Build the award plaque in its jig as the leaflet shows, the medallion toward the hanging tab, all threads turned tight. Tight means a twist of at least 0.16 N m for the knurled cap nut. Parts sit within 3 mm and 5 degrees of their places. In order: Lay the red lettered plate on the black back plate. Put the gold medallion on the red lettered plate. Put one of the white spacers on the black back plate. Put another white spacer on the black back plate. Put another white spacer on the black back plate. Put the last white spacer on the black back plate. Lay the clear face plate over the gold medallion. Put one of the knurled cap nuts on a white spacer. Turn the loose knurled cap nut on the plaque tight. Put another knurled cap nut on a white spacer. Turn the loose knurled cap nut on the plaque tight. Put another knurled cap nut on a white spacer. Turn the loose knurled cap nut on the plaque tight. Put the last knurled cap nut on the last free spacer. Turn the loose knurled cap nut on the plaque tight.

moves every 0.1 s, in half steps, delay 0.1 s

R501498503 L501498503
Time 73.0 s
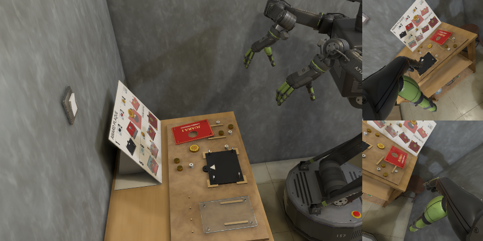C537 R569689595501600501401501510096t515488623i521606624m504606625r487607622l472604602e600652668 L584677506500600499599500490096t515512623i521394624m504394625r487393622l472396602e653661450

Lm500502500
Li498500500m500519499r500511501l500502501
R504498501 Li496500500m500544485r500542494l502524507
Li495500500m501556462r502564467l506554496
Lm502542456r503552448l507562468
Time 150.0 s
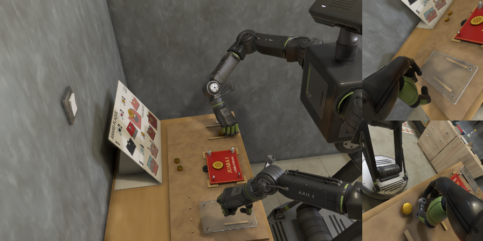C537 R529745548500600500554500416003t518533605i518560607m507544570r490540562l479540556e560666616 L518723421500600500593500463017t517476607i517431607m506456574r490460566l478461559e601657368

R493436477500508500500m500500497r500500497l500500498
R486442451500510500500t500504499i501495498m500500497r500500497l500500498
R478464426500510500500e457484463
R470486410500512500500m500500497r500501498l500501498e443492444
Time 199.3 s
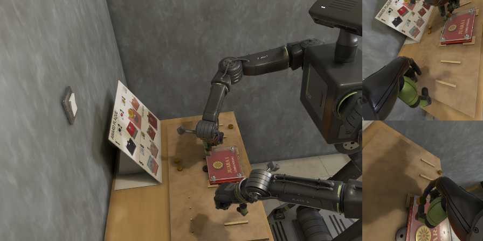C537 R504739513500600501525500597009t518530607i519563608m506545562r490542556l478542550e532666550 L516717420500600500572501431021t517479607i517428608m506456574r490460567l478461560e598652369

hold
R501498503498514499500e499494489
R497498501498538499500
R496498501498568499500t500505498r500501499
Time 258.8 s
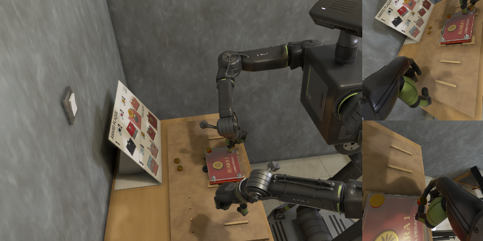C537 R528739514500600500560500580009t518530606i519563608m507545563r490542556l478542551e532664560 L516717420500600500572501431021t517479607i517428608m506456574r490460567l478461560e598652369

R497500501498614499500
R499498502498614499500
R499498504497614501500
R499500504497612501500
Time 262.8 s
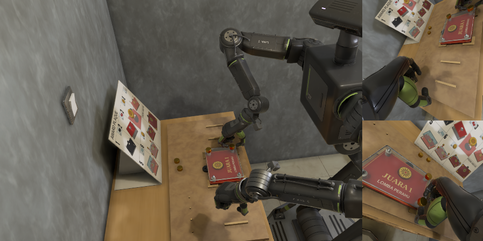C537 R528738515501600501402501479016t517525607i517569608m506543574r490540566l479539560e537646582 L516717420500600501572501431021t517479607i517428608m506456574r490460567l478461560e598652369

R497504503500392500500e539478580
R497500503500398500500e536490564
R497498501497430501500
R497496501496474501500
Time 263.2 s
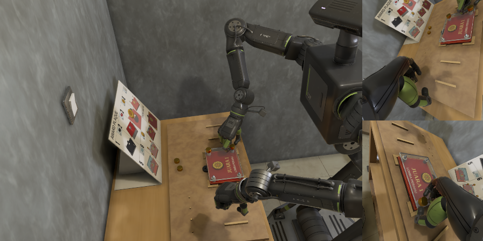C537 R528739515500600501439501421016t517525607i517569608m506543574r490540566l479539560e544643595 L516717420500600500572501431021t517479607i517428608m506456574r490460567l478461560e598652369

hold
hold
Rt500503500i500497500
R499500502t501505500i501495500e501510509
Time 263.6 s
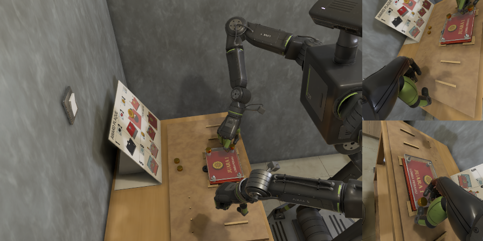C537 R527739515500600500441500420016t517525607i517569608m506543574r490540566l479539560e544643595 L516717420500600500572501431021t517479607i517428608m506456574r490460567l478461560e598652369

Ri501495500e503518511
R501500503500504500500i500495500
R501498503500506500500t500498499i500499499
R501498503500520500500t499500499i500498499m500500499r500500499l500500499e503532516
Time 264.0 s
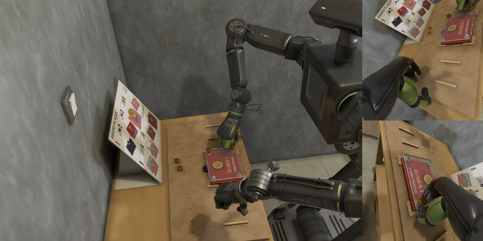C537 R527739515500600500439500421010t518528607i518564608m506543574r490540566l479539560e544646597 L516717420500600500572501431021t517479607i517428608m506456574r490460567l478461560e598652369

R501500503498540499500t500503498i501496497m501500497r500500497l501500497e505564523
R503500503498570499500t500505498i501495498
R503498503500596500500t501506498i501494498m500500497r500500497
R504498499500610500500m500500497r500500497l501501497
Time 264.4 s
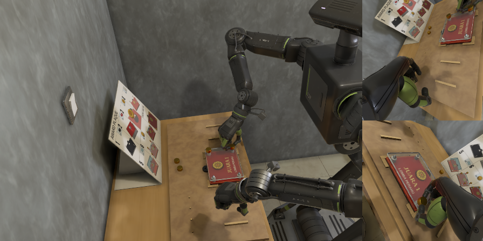C537 R527739516501600500408501460009t517529606i518563607m507543571r490540563l479539557e542660596 L516717421500600500572500431021t517479607i517428608m506456574r490460567l478461560e598652369

R504498499500614500500i501494498m500500497
R505500497500614500500t501505498m500500497r500500497e461544399
R505500497500614500500m500500497r500501497l500500498e462500383
R505500497500616500500e467460382
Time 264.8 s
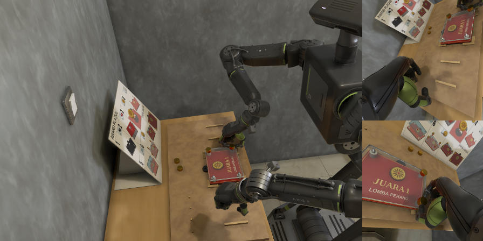C537 R528739515501600499410501543008t517530606i518563607m506543567r490540560l479540554e534667575 L516717420500600500572501431021t517479607i517428608m506456574r490460567l478461560e598652369

R503498497502616501500m500500497r500501497l500500498e479466396
R503498497501616498500e490480421
R503498497499616497500e495482444
R501498498498614499500m500501498r499501499l500501499e498498466
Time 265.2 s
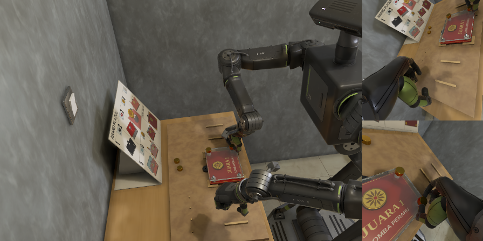C537 R528739515500600500475500597008t517530606i518563608m506543564r490541557l479540552e531661559 L516717420499600500572501431021t517479607i517428608m506456574r490460567l478461560e598652369

R501500498500616500500e499498477
R501500498499616497500
R500498500498616499500m500501499r500502499l500501499
R500498500498616499500
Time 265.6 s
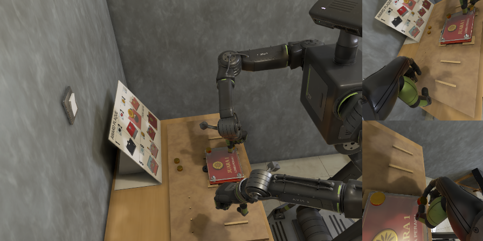C537 R528739514500600500558500581008t517530606i518563608m506544563r490542556l478541551e532664558 L516717420500600500572501431021t517479607i517428608m506456574r490460567l478461560e598652369

R499500502498614499500
R499500502498614499500
R499498504498614499500
R499498504498616499500
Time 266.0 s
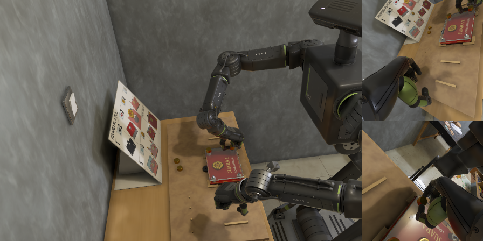C537 R528739514500600500600500508009t517530606i518563608m506545562r490543556l478542551e533668571 L516717420500600500572501431021t517479607i517428608m506456574r490460567l478461560e598652369

R499498504499614502500
R499498504499614502500
R498498506497616501500
R498498506497610501500
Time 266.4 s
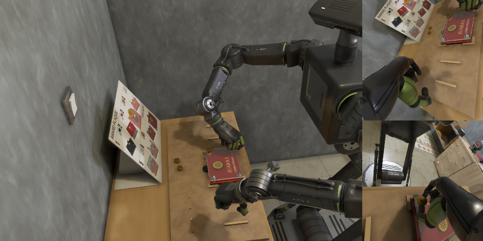C537 R527739514500600501570501429009t517530606i518563608m506545562r490543556l478542551e541669591 L516717420500600500572501431021t517479607i517428608m506456574r490460567l478461560e598652369

R498500506497604501500
R501498503497580501500
R502498501497540501500
R502498501
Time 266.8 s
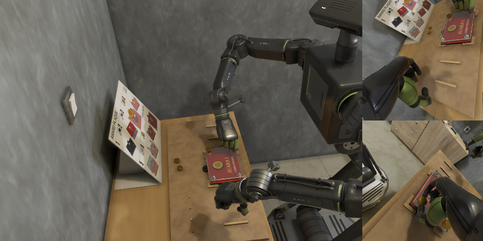C537 R527739515501600500521500402009t517530606i518563608m506545562r490543556l478542551e547665602 L516717420500600500572501431021t517479607i517428608m506456574r490460567l478461560e598652369

hold
R502498501499500502500
hold
hold
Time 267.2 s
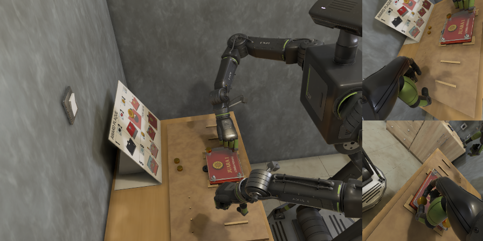C537 R527739515500600500520500402009t517530606i518563608m506545562r490543556l478542551e547665602 L516717420500600500572501431021t517479607i517428608m506456574r490460567l478461560e598652369

Rt500502499i500496499
R502498501500498500500t500501500i500499500
R502498501500486500500t500498500i500502500
R502496501499466502500t500496500i500504499
R502494501501440503500t500495501i500504499
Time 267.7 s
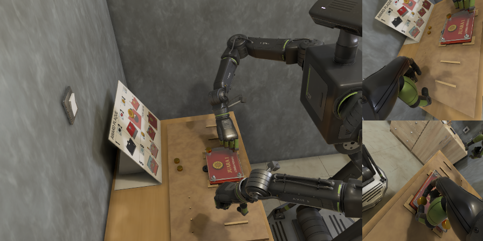C537 R527739515500600500532500405012t517528606i518566608m506545562r490543556l478542551e546666601 L516717420500600500572501431021t517479607i517428608m506456574r490460567l478461560e598652369

R502494501502410501500t500496500i500503500
R504496499503392499500t500498500m500499504r500499502l500499501
R505496497500386500500i499501500m500498507r500498506l501498505
R504498499500384500500i499501500m500498508r500498504l500498504
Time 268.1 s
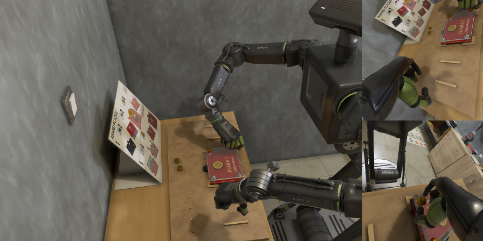C537 R527738514500600499588500453016t517525607i518568608m506544566r490542558l478541552e538669585 L516717420500600500572500431021t517479607i517428608m506456574r490460567l478461560e598652369

R506498502502384501500m500500506r500497504l501499506
R506498502504384501500m500501505r500498504e475486408
R504500501503386503500l501500504
R503498503501386503500l500500502
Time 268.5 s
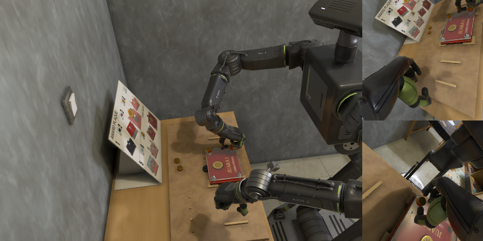C537 R528738514500600499593500537017t517525607i517569607m506544573r490539564l479540558e532667566 L516717420500600500572501431021t517479607i517428608m506456574r490460567l478461560e598653369

R503498505501384503500m500500501r500500502
R503498505503384503500
R503498503503386503500r500501501
R501498503501386503500r500501501e497462478
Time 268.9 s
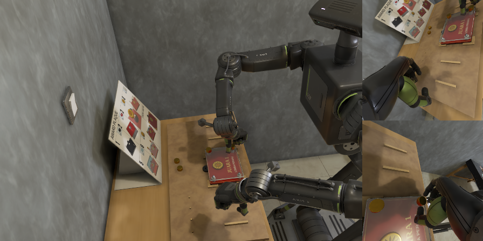C537 R528738514500600500531500595017t517525607i517569607m506544574r490540565l478540559e531663558 L516717420500600500572501431021t517479607i517428608m506456574r490460567l478461560e598653369

R501500504501384503500
R501498504502386501500
R501498504502388501500
R501498504501386503500
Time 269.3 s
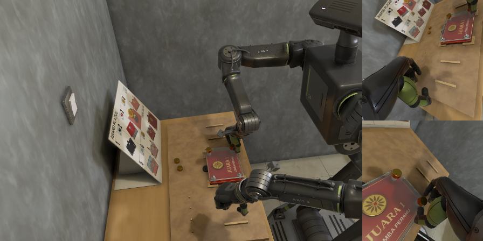C537 R528738515500600500447500585017t517525607i517569607m506544574r490540566l478540559e532654558 L516717420500600500572501431021t517479607i517428608m506456574r490460567l478461560e598652369

R501498504499388502500e507478557
R499498502500388500500
R497498501502386501500
R499498504501384503500e528478595
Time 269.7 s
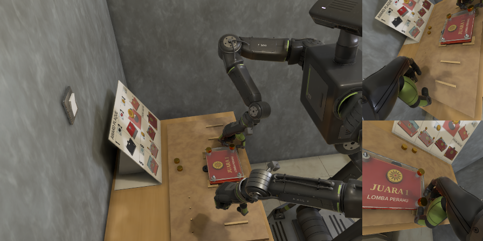C537 R528738515501600501401501514017t517525607i517569607m506544574r490540566l478540559e534647572 L516717420500600500572501431021t517479607i517428608m506456574r490460567l478461560e598652369

R499500504499386502500e537488607
R499502504500388500500e543490602
R499502504500396500500e541494583
R497500503498410499500e534500564
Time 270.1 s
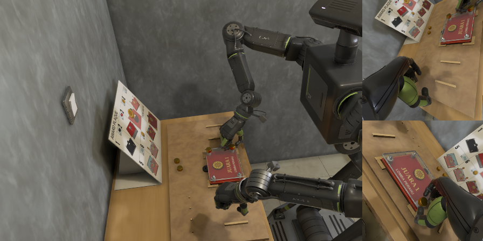C537 R528739515500600502423501436017t517525607i517569607m506544574r490540566l478540559e542645592 L516717421500600500572501431021t517479607i517428608m506456574r490460567l478461560e598652369

R496498501497446501500
hold
R497498501
hold
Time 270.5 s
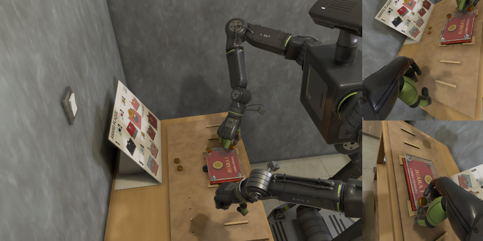C537 R527739515499600501441500419017t517525607i517569607m506544574r490540566l478540559e544645596 L516717420500600500572501431021t517479607i517428608m506456574r490460567l478461560e598652369

hold
Rt500501500i500499500
Rt500505500i500495500
R501498503498502499500e503510509
R501498503498504499500t500504500i501495500e505518512
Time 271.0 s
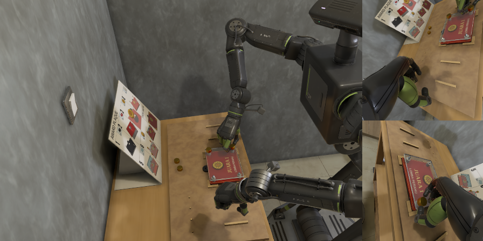C537 R527739515500600500440500420012t517528607i517566608m506544574r490540566l478540559e545646597 L516717420500600500572501431021t517479607i517428608m506456574r490460567l478461560e598652369

R503498503500504500500t500498500i501495500e503516509
R502500501500518500500t500499499i500499499e502530513
R502500501500538500500t500502498i500497498m500500498r500500498l501500499e503562516
R503500503500566500500t500505498i500496498m500500497r500500497l501500497
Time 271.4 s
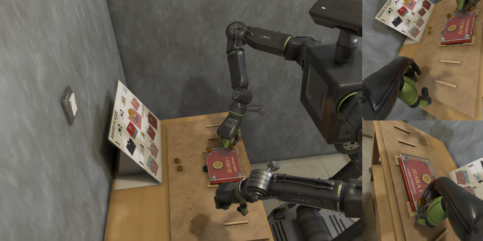C537 R527739515500600500429500430011t517527606i518563607m506544574r490540566l479540559e545654600 L516717420500600500572501431021t517479607i517428608m506456574r490460567l478461560e598652369

R505498504498594499500m500500497
R504498501498610499500t501505498i501494498m500500497r500500497
R504498499500614500500t501505499m500500497r500500497l500500498
R504498499500614500500i501493498m500500497l500500498e460544397
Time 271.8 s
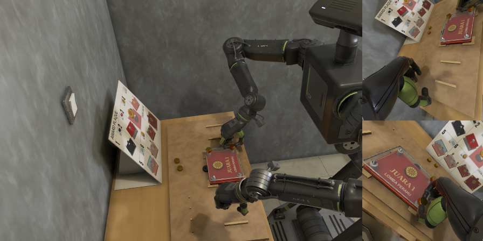C537 R528739516501600499400501499008t517530606i518562607m506544570r490540562l479540556e539668588 L516717420500600500572501431021t517479607i517428608m506456574r490460567l478461560e598652369

R505500497500616500500t501505498m500500497r500500497l500501498e460506384
R505500497501616498500m500500497l500501498e464462377
R503498497501616498500m500500497r500501497l500501498e476456393
R503498497502616501500e487470418
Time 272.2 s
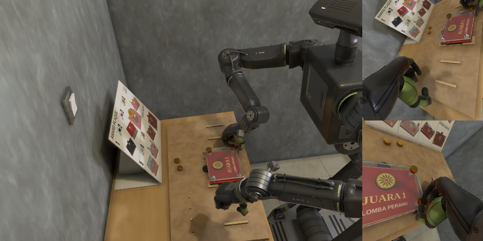C537 R528739515500600499435501576008t517530606i518563608m506544566r490540559l478541553e532664566 L516717420500600500572501431021t517479607i517428608m506456574r490460567l478461560e598652369

R503498497500616500500m500501497r500501498l500501498e493474437
R501500498499616497500e497482457
R501498498499616497500
R499498497500616500500i501493497r499501499
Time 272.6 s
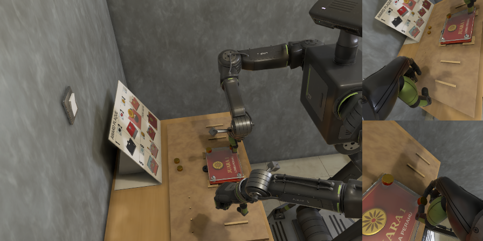C537 R528739515500600500516500599009t518530606i518563608m506545563r490541557l478542551e531662557 L516717420499600500572501431021t517479607i517428608m506456574r490460567l478461560e598652369

R498500499498616499500e501524515
R498500499498616499500
R498498499498616499500
R497498501498616499500
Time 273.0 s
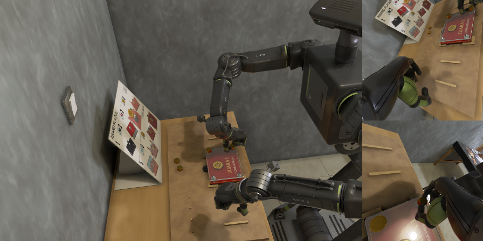C537 R528739514500600501586500551009t518530606i518563608m506545563r490542556l478542551e532667563 L516717420500600500572501431021t517479607i517428608m506456574r490460567l478461560e598652369

R497498503498616499500
R497498503497614501500
R499500504497614501500
R499500504498616499500
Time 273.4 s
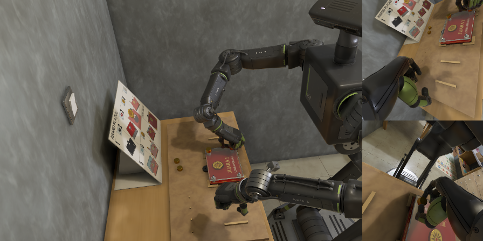C537 R528739514500600501594500467009t518530606i518563608m506545563r490542556l478542551e536670581 L516717420500600500572501431021t517479607i517428608m506456574r490460567l478461560e598652369

R498498506498614499500
R498498506499612502500
R498498506499606502500
R501498504497586501500
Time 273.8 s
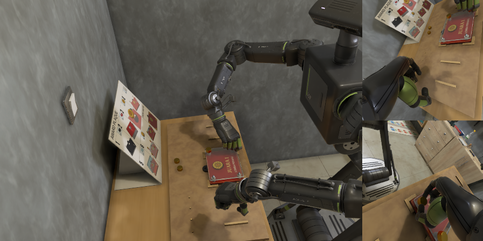C537 R527739515501600502539501408009t518530606i518563608m506545563r490542556l478542551e545668599 L516717420500600500572501431021t517479607i517428608m506456574r490460567l478461560e598652369

R501498503496546501500
hold
Rt500503499i501494497r500501499
Rt499501499i501496498
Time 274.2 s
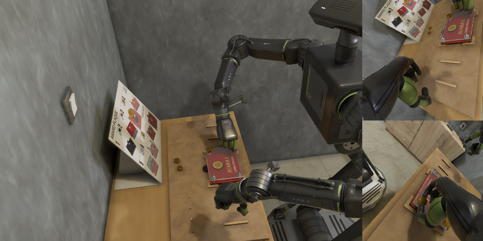C537 R527739515501600500519500402009t518530606i518563608m506545563r490542556l478542551e547667603 L516717420500600500572501431021t517479607i517428608m506456574r490460567l478461560e598652369

R501498503499498502500t500501500i501497499r500501500
R501498503501496503500t500501500i500499500r500499500
R501498503501488503500t500498500i499501500
R502496501499468502500t500496501i499503500
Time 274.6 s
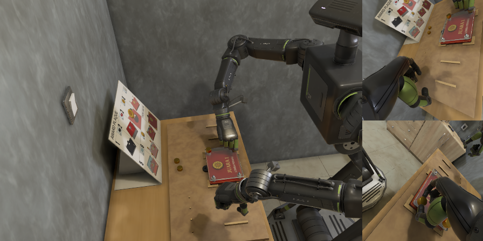C537 R527739515500600500524500403010t517529607i517564608m506545563r490542556l478542551e547667602 L516717420500600500572501431021t517479607i517428608m506456574r490460567l478461560e598652369

R502496501500442500500t500494500i500505499m500500502r500500502l500499501
R504494501502414501500i500505499m500499506r500500504
R504494499502392501500t500499499i500503500r500501505l501498505
R505496497500386500500m500500506r500499506l501499504
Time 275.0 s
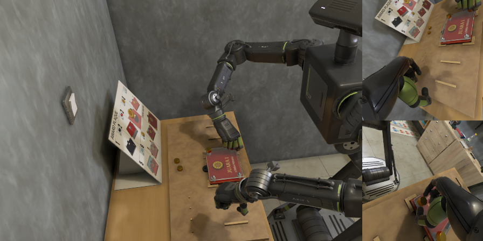C537 R527739515499600500575501434018t518524607i517569607m506544568r490542560l478540553e541670591 L516717421500600500572500431021t517479607i517428608m506456574r490460567l478461560e598652369

R505498497500386500500m500500506r500500504
R504498499502384501500l500500502
R504498501502384501500r500500502
R503498503501386503500m500500501l500500502
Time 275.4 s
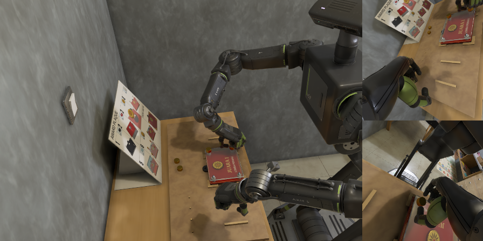C537 R528738514501600499599500515017t518525606i517570608m506544573r490541564l478540557e534670571 L516717420500600500572501431021t517479607i517428608m506456574r490460567l478461560e598652369

R503498503503386503500
R503498503503384503500r500499501l500500502
R503498503501384503500r500499501e493468449
R503500503501386503500e495444458
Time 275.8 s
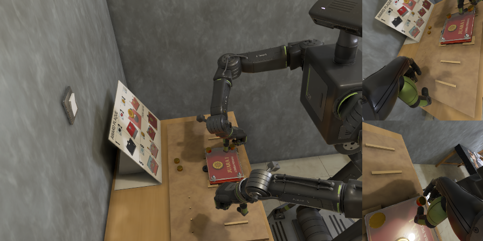C537 R528738514501600499552500585017t518525606i517570608m506544574r490540565l478540559e532665559 L516717420500600500572501431021t517479607i517428608m506456574r490460567l478461560e598652369

R501500503501386503500
R501498504501384503500l501499501
R501496503501386503500
R501498504502386501500
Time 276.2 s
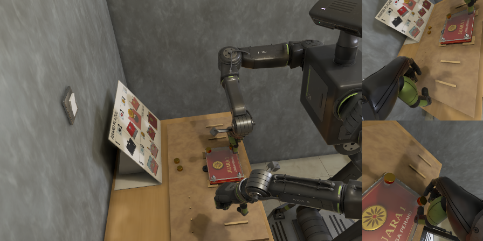C537 R528738515500600500469500595016t518525606i517570608m506544574r490540566l479539560e531655556 L516717420500600500572501431021t517479607i517428608m506456574r490460567l478461560e598652369

R501498504502386501500e503472537
R499498504500386500500
R499498502499388502500
R499498502499386502500
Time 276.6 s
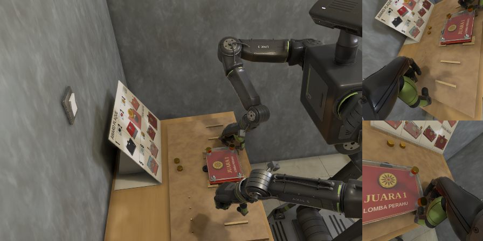C537 R528738515501600500407500537016t518525606i517570608m506544574r490540566l479539560e533648566 L516717420500600500572501431021t517479607i517428608m506456574r490460567l478461560e598652369

R501498503500386500500e527492605
R499500504500386500500e538512624
R496502505499388502500
R497502503499392502500e539480576
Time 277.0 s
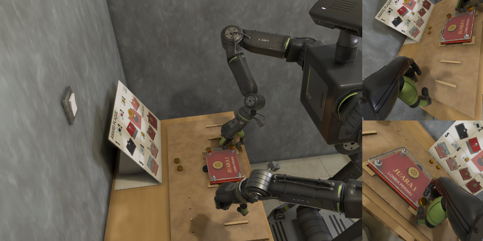C537 R528739515501600501411501454016t518525606i517570608m506544574r490540566l479539560e540646588 L516717421500600500572501431021t517479607i517428608m506456574r490460567l478461560e598652369

R499502502499404502500e531488554
R497498501497444501500
hold
hold
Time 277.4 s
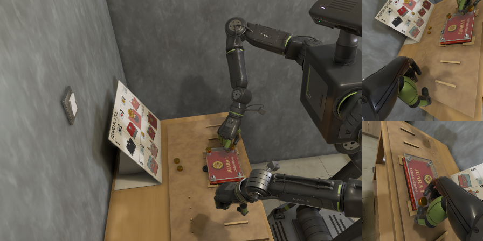C537 R528739515500600501441500419016t518525606i517570608m506544574r490540566l479539560e544643595 L516717420500600500572501431021t517479607i517428608m506456574r490460567l478461560e598652369

hold
Rt500505500i500495500e502508507
hold
R501500504i500495500e502510507
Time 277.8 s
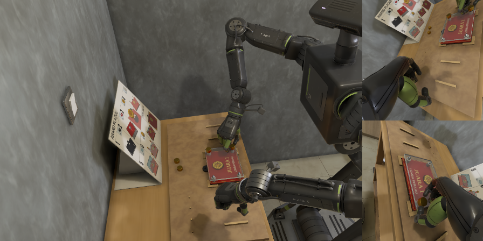C537 R527739515500600500440500420012t518528606i517566608m506544574r490540566l479539560e544644596 L516717420500600500572501431021t517479607i517428608m506456574r490460567l478461560e598652369

R501500503500504500500t500498500i501495500e503514511
R499498502500508500500t499499499i500498499l500500499e504522514
R502500501500526500500t500502499i501497498m500500498r500501498l500501498e502544513
R504500501498550499500t500505498i501496497m500500497r500500497l501500497e501568515
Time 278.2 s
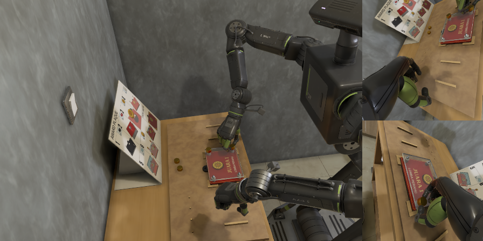C537 R527739515500600501433500426011t517528606i518563607m507544573r490540565l479539559e545650598 L516717420500600500572501431021t517479607i517428608m506456574r490460567l478461560e598652369

R503498503498578499500m500500497r500500497l501500497
R503498503498602499500t501506498i501494498m500500497r500500497l501500497
R504498499500612500500m500500497r500500497
R504498499500616500500m500500497r500500497l500500498
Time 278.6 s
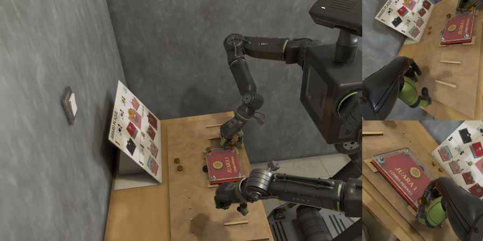C537 R528739516501600500401501486009t517530606i518563607m507544569r490540562l479539556e540665591 L516717420500600500572501431021t517479607i517428608m506456574r490460567l478461560e598652369

R505500497500616500500m500500497r500500497l500500498e460530390
R505500497500614500500m500500497l500500498e461480380
R503498497500616500500m500500497r500501497l500501498e469452381
R503498497500616500500e483470410
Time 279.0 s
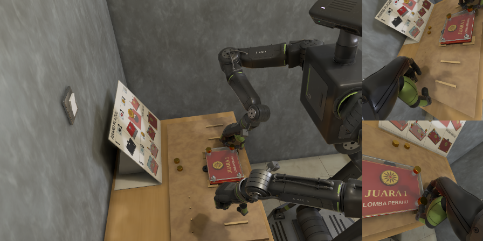C537 R528739515500600500426501567008t517530606i518563607m507544566r490540559l479540553e532664567 L516717420500600500572500431021t517479607i517428608m506456574r490460567l478461560e598652369

R503498497501616498500m500501497l500501498e492480428
R503498499499616497500e496490446
R501498498498616499500r499501499l500501499e498496466
R501498498498614499500e499502483
